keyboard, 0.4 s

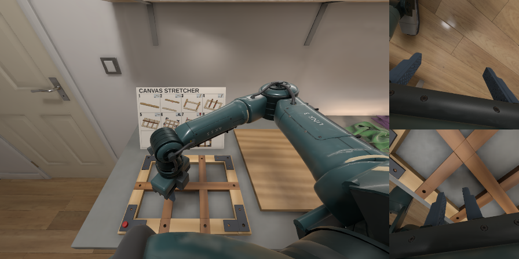R -59 423 208, 1 100 -1, 50 1 86, 30. L -344 941 -220, 0 100 1, -94 1 -35, 110. Base. Head -20 39. Camera 1343, 0 63 77, 100 0 0

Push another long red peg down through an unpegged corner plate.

R> d84 w39
